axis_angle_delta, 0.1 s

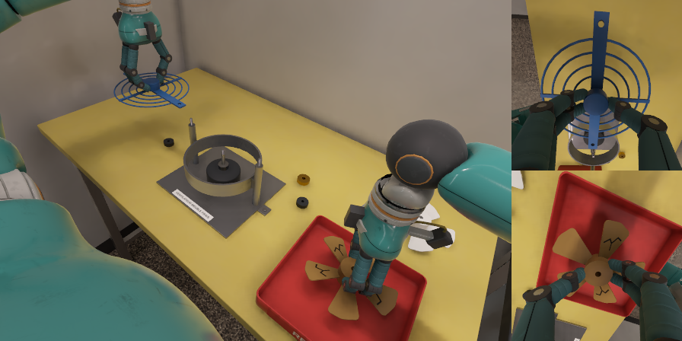R 403 -97 80, 0 0 -100, -89 -46 0, 31, tips 0 -23 145, 12 24 146, -12 26 146. L 436 475 182, 1 0 -100, 100 2 1, 26, tips 0 22 145, 12 -20 146, -12 -21 146. Base. Camera 111 -101 488, 58 44 -68, 65 -76 7

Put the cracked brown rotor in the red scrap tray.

right position: 0.0 0.0 -0.1; gripper: 1.6; thumb: 0.0 2.1 -0.8; index: 0.0 -1.6 -0.5; middle: 0.0 -1.7 -0.5
left position: 0.0 0.0 0.0; gripper: 1.1; thumb: 0.0 -1.7 -0.6; index: 0.0 1.4 -0.5; middle: 0.0 1.6 -0.5
base: 0.0 0.0 0.0
